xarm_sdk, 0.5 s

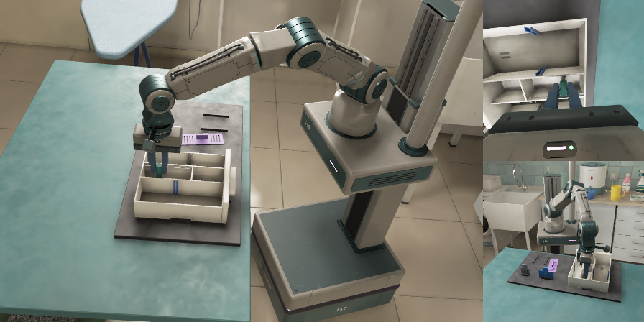R 695 148 79, 0 0 -100, 95 -31 0, 17. Camera 842 1052 943, -28 -69 -67, -95 30 9
arm.set_servo_cartesian([695.3, 147.7, 78.7, 179.9, -0.3, 71.8])
arm.set_gripper_position(129)

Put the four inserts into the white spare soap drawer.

arm.set_servo_cartesian([695.3, 148.1, 46.5, 179.5, 0.0, 72.3])
arm.set_gripper_position(0)
